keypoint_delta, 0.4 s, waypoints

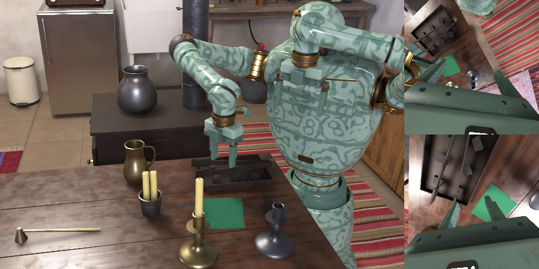R 77 668 1126, 3 100 0, 74 -2 -68, 59. L 272 476 1089, 0 100 0, 83 0 -56, 110. Camera 776, 1 46 89, 100 -2 0

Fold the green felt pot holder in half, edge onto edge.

R461508444495500477510499521 L500500500
